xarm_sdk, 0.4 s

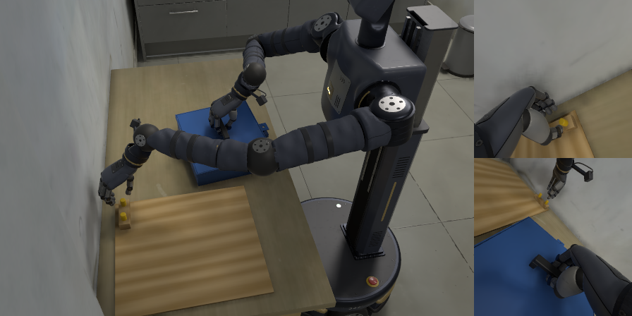R 441 -125 80, 5 -3 -100, 97 22 5, 0, tips 17 41 121, 21 54 124, 4 49 122, -12 53 121, -26 60 109. L 777 101 82, 0 0 -100, -99 -15 0, 30, tips 15 -24 124, 21 -69 125, 4 -69 126, -12 -70 122, -28 -72 110. Base. Camera 595 1012 1040, -13 -72 -69, -98 17 0
right.set_servo_cartesian([441.4, -124.5, 80.5, 177.4, 2.2, 102.6])
right.set_gripper_position(0)
right.move_thumb(17.4, 41.0, 121.3)
right.move_index(20.7, 53.9, 124.0)
right.move_middle(4.2, 48.8, 122.1)
right.move_ring(-12.2, 53.4, 120.8)
right.move_little(-26.5, 59.7, 109.4)
left.set_servo_cartesian([777.3, 101.2, 82.4, 179.9, -0.2, -81.5])
left.set_gripper_position(264)
left.move_thumb(14.9, -24.3, 124.4)
left.move_index(21.3, -69.2, 125.3)
left.move_middle(3.8, -69.2, 125.7)
left.move_ring(-12.2, -70.2, 121.6)
left.move_little(-27.6, -72.0, 109.6)
base.move(0.0, 0.0, 0.0)

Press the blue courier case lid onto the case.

right.set_servo_cartesian([440.3, -126.4, 74.9, 175.8, 0.6, 102.6])
right.set_gripper_position(1)
right.move_thumb(17.4, 73.0, 103.3)
right.move_index(19.3, 33.3, 114.2)
right.move_middle(5.2, 43.8, 119.1)
right.move_ring(-11.6, 50.4, 119.2)
right.move_little(-27.2, 56.3, 109.0)
left.set_servo_cartesian([776.9, 101.0, 83.0, 179.9, -0.2, -81.5])
left.move_thumb(15.0, -24.0, 124.4)
left.move_index(21.2, -68.8, 125.0)
left.move_middle(3.9, -68.5, 125.3)
left.move_ring(-12.3, -70.1, 121.7)
left.move_little(-27.6, -71.9, 109.6)
base.move(0.1, 0.0, 0.0)
